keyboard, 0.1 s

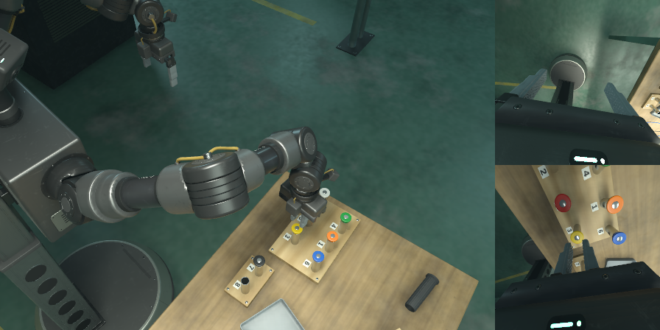R 130 989 590, -1 100 0, 72 0 -70, 20. L -252 840 988, 0 100 0, 72 0 -70, 110. Camera 1127, 0 79 61, 100 0 0

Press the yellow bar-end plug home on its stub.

R> f1
